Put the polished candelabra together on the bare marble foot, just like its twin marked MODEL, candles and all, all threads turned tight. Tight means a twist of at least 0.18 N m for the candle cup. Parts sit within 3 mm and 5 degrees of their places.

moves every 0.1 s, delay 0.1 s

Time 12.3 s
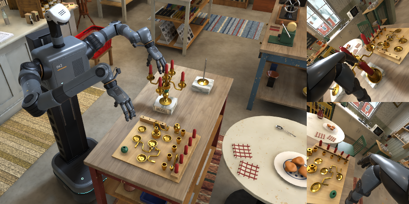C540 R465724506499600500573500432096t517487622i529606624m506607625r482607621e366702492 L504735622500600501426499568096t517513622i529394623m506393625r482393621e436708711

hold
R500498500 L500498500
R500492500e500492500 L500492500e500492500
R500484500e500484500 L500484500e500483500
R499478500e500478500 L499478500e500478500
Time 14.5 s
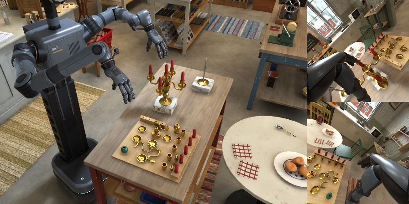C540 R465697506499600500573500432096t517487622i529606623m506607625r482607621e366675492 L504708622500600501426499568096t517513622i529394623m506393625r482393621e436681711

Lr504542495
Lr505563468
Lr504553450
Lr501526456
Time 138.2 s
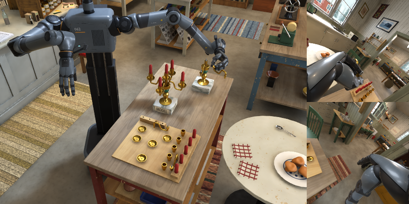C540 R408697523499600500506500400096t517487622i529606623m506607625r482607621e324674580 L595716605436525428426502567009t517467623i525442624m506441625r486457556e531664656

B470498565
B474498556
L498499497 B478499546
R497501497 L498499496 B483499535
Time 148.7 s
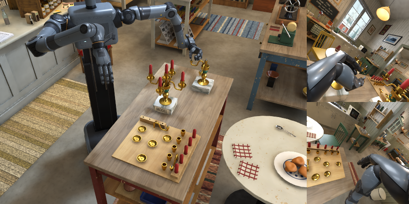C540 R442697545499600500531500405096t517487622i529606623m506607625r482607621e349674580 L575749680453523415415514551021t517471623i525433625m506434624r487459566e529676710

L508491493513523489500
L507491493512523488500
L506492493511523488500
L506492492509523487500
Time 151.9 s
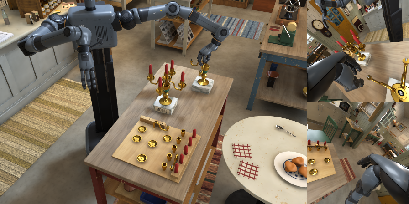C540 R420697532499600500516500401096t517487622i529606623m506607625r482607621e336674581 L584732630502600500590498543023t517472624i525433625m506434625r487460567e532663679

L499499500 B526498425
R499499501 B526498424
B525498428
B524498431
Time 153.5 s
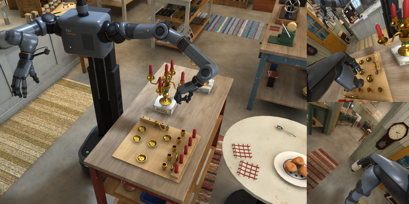C540 R353697517499600501472500404096t517487622i529606623m506607625r482607621e296674598 L543732536502600499600498500023t517472624i525433625m506434625r487460567e514663598

L489511505500507500500
L485515506500514500500
L482518507499522500500
L480519507499526500500
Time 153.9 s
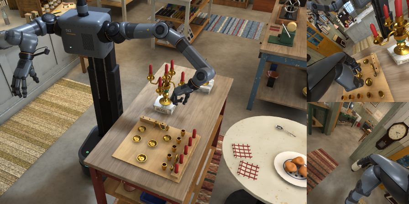C540 R353697517499600501472500404096t517487622i529606623m506607625r482607621e296674599 L538738538502600498599498484023t517472624i525433625m506434625r487460567e515663598

L480518507500528500500
L481518507500529501500
L482518507500529501500
L483518507500528500500
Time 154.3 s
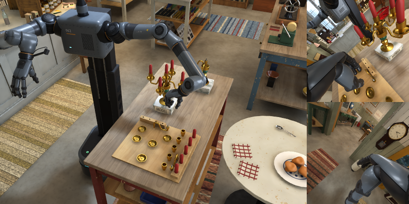C540 R353697517499600501472500404096t517487622i529606623m506607625r482607621e296674599 L529746541501600497583497444023t517472624i525433625m506434625r487460567e514663597

R501500500 L483518507500528500500
L482518507500528501500
L482519507500528501500
L483519506500528500500
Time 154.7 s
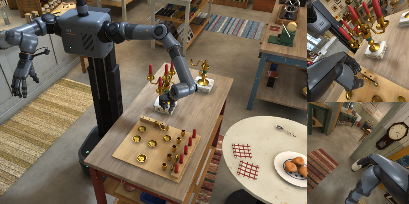C540 R353697517499600501472500404096t517487622i529606623m506607625r482607621e296674598 L521755545499600497551497414023t517472624i525433625m506434625r487460567e513664595

L483519506500528500500
L483519507500529500500
L484520507500529501500
L485521506500528501500e496502491
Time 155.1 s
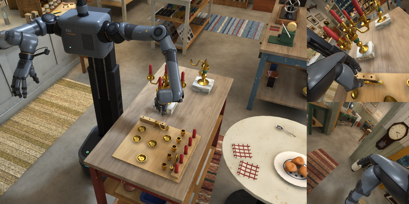C540 R353697517499600501472500404096t517487622i529606623m506607625r482607621e296674598 L514763547498600497509497400023t517472624i525433625m506434625r487460567e512665593

L485522505501527500500
L486521504501523500500
R499500500 L489521504500518500500
L493517503500511500500
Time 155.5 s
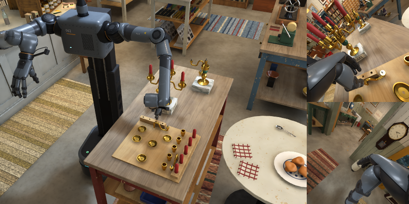C540 R353697517499600501472500404096t517487622i529606623m506607625r482607621e296674598 L508773550497600499472498404023t517472624i525433625m506434625r487460567e511666589

R500499501 L496512502500505500500
L499506501
hold
hold
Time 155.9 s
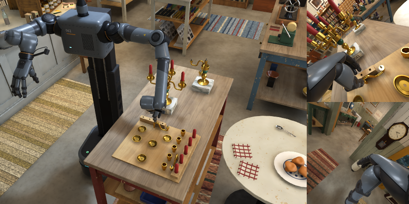C540 R353697517499600501472500404096t517487622i529606623m506607625r482607621e296674599 L506778550497600499465498407023t517472624i525433625m506434625r487460567e510669587

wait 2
L500506500
L501512500
L501516500501500501500
L501516501
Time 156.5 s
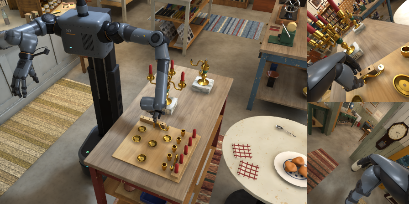C540 R353697517499600501472500404096t517487622i529606623m506607625r482607621e296674599 L506780550497600499465498406023t517472624i525433625m506434625r487460567e509670586

L500513501
L500509500
L499504500
hold
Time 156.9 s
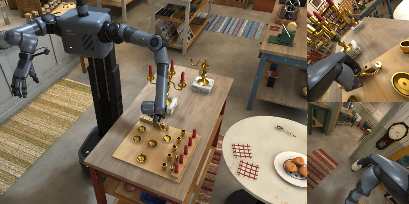C540 R353697517499600501472500404096t517487622i529606623m506607625r482607621e296674599 L506786550496600500465499406023t517472624i525433625m506434625r487460567e508674583

hold
L500500500
Lt500497500i500504500m500503500
L501500501500499500500t500495500i499506500m500505500
Li499506500m500505500
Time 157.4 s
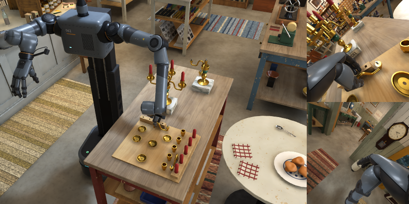C540 R353697517499600501472500404096t517487622i529606623m506607625r482607621e296674599 L506786550496600500465498406022t517472624i525434625m506434625r487460567e508674583

Lt500495500i499506500m500505500
Lt500496500i499506500m500505500
Lt500496500i499507500m500505500
Lt500495500i499507499m500505500
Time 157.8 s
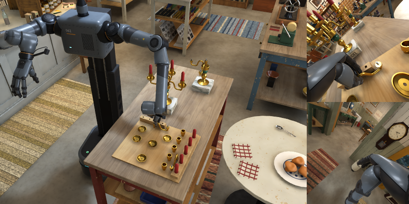C540 R353697517499600501472500404096t517487622i529606623m506607625r482607621e296674599 L507786550496600500466498406009t517466624i525441625m506441625r487460567e508674583

L499500500t500500499i500502499m500505500
Lt500495498i500504498m500502499
Lt501487496i499507498m500504498r500500497
Lt502480494i499510497m500506496
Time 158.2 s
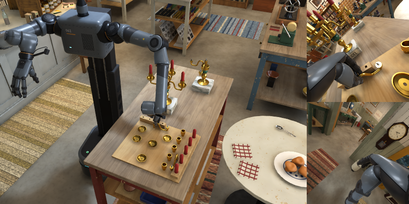C540 R353697517499600501472500404096t517487622i529606623m506607625r482607621e296674599 L506786550496600500466498406006t517467624i524444625m506445625r487460567e508674583

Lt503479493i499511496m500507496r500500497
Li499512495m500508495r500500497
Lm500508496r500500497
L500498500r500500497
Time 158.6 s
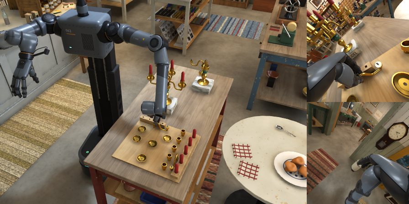C540 R353697517499600501472500404096t517487622i529606623m506607625r482607621e296674599 L506786550496600500466498406003t517465624i524445625m506444624r487460563e508674583

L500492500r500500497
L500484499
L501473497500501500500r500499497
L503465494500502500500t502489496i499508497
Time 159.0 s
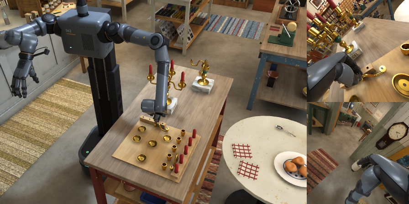C540 R353697517499600501472500404096t517487622i529606623m506607625r482607621e296674599 L506781550496600500465498406000t517457622i524448624m506449622r487460560e509672585

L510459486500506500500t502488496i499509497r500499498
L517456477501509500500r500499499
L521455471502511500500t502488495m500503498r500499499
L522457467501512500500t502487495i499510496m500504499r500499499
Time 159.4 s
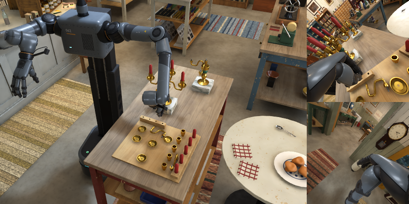C540 R353697517499600501472500404096t517487622i529606623m506607625r482607621e296674599 L512763543496600500456499410000t517457622i524448625m506450622r487458557e510665589

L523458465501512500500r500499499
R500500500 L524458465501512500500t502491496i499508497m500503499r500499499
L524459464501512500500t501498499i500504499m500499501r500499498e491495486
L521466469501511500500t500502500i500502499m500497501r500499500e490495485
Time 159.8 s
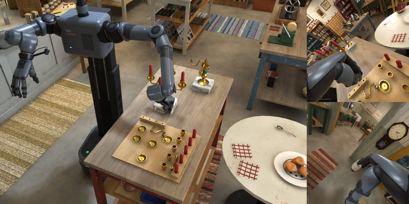C540 R353697517499600501472500404096t517487622i529606623m506607625r482607621e296674599 L522744528496600503440499420000t517457622i524448625m506450623r486457556e509662587

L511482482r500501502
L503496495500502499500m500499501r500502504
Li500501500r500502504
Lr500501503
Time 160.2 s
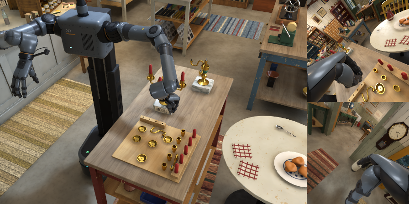C540 R353697517499600501472500404096t517487622i529606623m506607625r482607621e296674599 L526737521496600504434500425000t516460622i524449624m506447624r487458558e506661583

L500503501500500500500t501502501i500498501m500497501r500500502
L499510501t500516502i502483502m500483502r500501503
L498520501t501528502i503466501m500468501r500501505
L498530502500500499500t500533500i503467500m500467499r500501505
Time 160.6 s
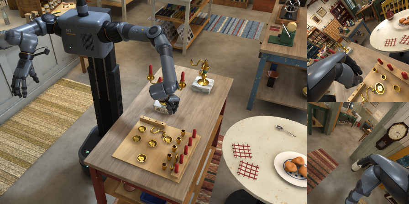C540 R353697517499600501472500404096t517487622i529606623m506607625r482607621e296674599 L526740522496600504434500425012t516468624i525440626m506439626r487459562e506662583

L498540503499501498500i502481498r500500504
L497548504i501490498m500490499
L497551504498501498500
L496550504498502498500
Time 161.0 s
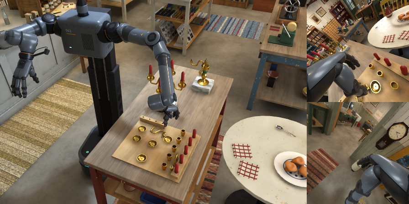C540 R353697517499600501472500404096t517487622i529606623m506607625r482607621e296674599 L525759523499600503433501425068t517496623i527412625m506411624r487460566e504668580

L497546503499501498500
L497540503499501498500
L498533503
L498526502499501499500
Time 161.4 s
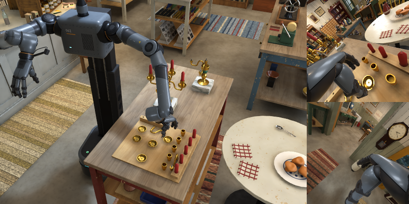C540 R353697517499600501472500404096t517487622i529606623m506607625r482607621e296674599 L523778524502600502432502427070t516497623i527410625m506410625r487460567e501678575

L498520502
L499513501
L500508501
hold
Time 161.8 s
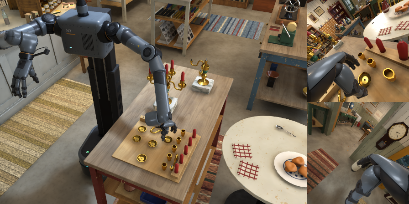C540 R353697517499600501472500404096t517487622i529606623m506607625r482607621e296674599 L523786524502600501432502427070t516497623i527410625m506410625r487460567e499683573

hold
hold
L499505501
L499512502
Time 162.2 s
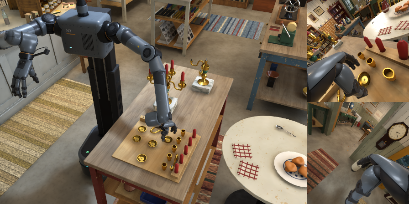C540 R353697517499600501472500404096t517487622i529606623m506607625r482607621e296674599 L523787524502600501432502427070t516497623i527410625m506410625r487460567e499684573

L499517502499499500500
L500517500
L500514500
L500509500
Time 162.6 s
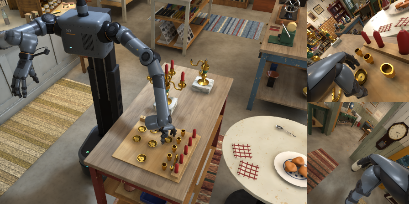C540 R353697517499600501472500404096t517487622i529606623m506607625r482607621e296674599 L523794525502600500432502427070t516497623i527410625m506410625r487460567e497689572

L500505501
L500502501
hold
hold
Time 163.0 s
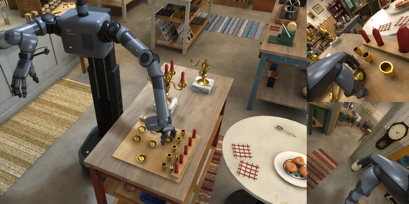C540 R353697517499600501472500404096t517487622i529606623m506607625r482607621e296674599 L523795525502600499432501426070t517497623i527410625m506410625r487460567e496691572

Lt500495500i500503500m500503500
Lt500493500i499505500m500505500
Li499505500m500505500
Lt500493500i499505500m500505500
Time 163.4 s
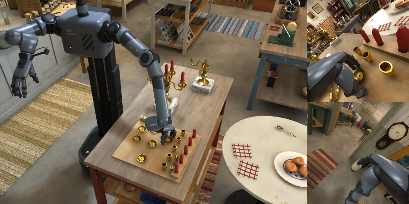C540 R353697517499600501472500404096t517487622i529606623m506607625r482607621e296674599 L523795524502600499432501427065t517495623i527414625m506414625r487460567e496690572

Lt500493501i499505500m500505500
Li500505500m500505500
Lt500493500i500505500m500505500
Lt500495500i500505500m500505500
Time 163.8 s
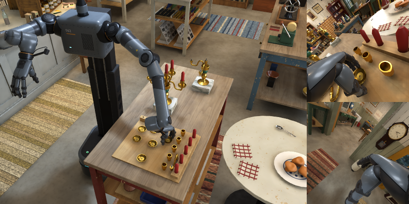C540 R353697517499600501472500404096t517487622i529606623m506607625r482607621e296674599 L522795524502600499432500427057t516493624i527419625m506419625r487460567e496690572

Li500505500m500505500
Lt501494500i500505500m500505500
Li500505500m500505500
Li500505500m500505500
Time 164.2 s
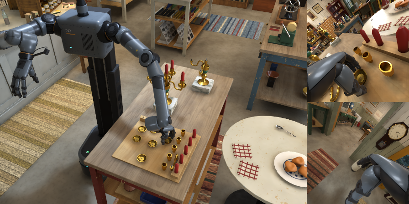C540 R353697517499600501472500404096t517487622i529606623m506607625r482607621e296674599 L522795524502600499432500427049t516491623i526425625m506425625r487460567e496690572

Lt500498500i500501500m500501500
Lt501493500i500501500m500502499r500500499
Lt501488499i500503499m500503498r500500497
Lt501485499i500505499m500505498
L501500501r500500497
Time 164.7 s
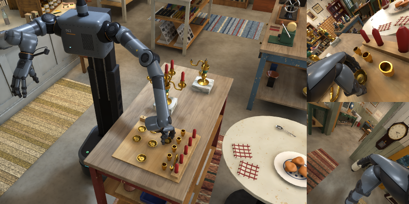C540 R353697517499600501472500404096t517487622i529606623m506607625r482607621e296674598 L523795524502600499432501427047t516491623i526427625m506427624r487459566e496690572

L501493501t501485499i500505499m500506499r500500497
L501482501i500506499
L502470501501498500500m500507499r500500497
L504461503500496500500r500500497e510470506
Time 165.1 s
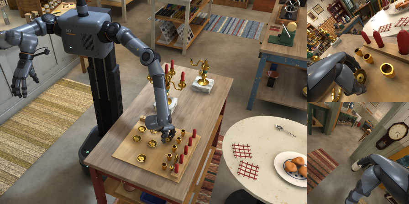C540 R353697517499600501472500404096t517487622i529606623m506607625r482607621e296674598 L523792525502600500432501427045t517488623i526427624m506427624r487459562e498687573

L511453507500493500500e514467512
L520450512500490500500t500487499r500499497
L529453518500487500500
L536458522500486500500
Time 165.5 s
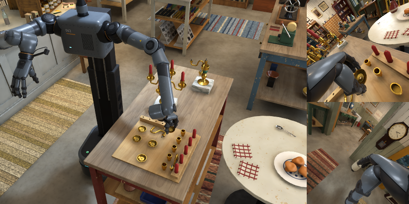C540 R353697517499600501472501404096t517487622i529606623m506607625r482607621e296674599 L528773528502600500440501420045t517488623i526427624m506427625r487459559e504674578

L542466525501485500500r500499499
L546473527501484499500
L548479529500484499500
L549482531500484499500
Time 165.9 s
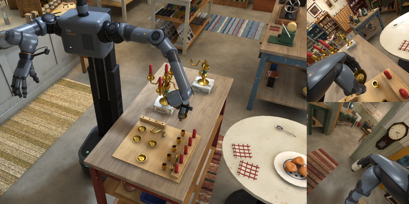C540 R353697517499600501472500404096t517487622i529606623m506607625r482607621e296674598 L546757538503600500459501409045t516488623i526427624m506427625r487458557e510667587

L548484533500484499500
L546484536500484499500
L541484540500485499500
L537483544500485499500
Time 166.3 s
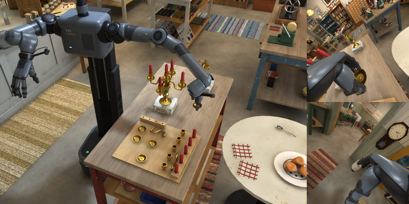C540 R353697517499600501472500404096t517487622i529606623m506607625r482607621e296674599 L568750552504600501483501401045t516488623i526427624m506427625r486458557e512668592

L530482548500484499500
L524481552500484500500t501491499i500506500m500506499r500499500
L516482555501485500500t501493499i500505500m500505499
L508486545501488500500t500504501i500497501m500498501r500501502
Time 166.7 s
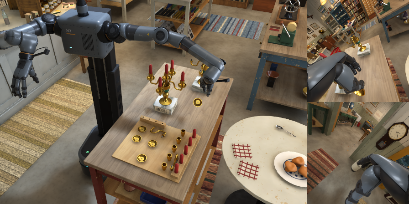C540 R353697517499600501472500404096t517487622i529606623m506607625r482607621e296674599 L582742573504600502507501400025t517475622i525434624m506434623r486458557e515667598

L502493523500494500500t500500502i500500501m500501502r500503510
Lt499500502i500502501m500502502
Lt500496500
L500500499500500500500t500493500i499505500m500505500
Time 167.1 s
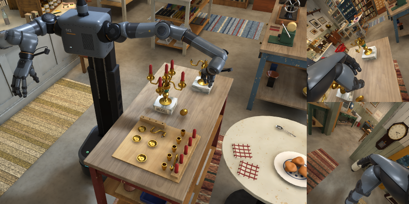C540 R353697517499600501472500404096t517487622i529606623m506607625r482607621e296674598 L584738585504600502518501402022t517474624i525435625m506436625r487460564e517663604

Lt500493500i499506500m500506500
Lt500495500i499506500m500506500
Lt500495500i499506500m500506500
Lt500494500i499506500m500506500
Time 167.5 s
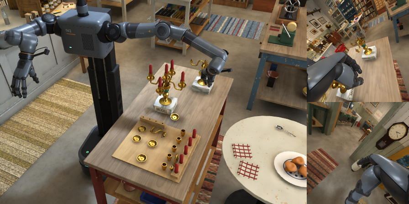C540 R353697517499600501472500404096t517487622i529606623m506607625r482607621e296674599 L585738585504600502518501402008t517467624i524442625m506443625r487460566e517663604

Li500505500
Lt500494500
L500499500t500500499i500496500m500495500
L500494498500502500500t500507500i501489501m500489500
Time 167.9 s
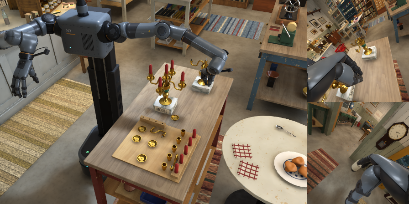C540 R353697517499600501472500404096t517487622i529606623m506607625r482607621e296674599 L584738584504600502518501402000t517462624i524448625m506449625r487460566e517663604

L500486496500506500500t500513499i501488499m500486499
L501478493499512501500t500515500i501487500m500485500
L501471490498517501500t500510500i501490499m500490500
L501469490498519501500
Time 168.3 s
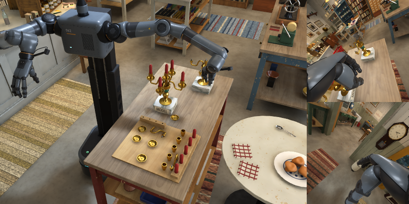C540 R353697517499600501472500404096t517487622i529606623m506607625r482607621e296674599 L585733583504600501508501400020t517472623i525436625m506435624r487460566e516659606

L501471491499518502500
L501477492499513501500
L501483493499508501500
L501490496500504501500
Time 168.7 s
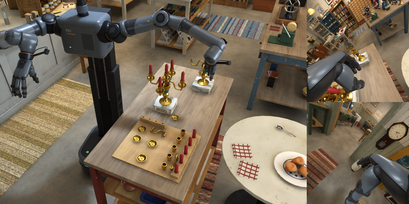C540 R353697517499600501472500404096t517487622i529606623m506607625r482607621e296674598 L585720579502600499483499401031t517477624i526429625m506429625r487460566e515652612

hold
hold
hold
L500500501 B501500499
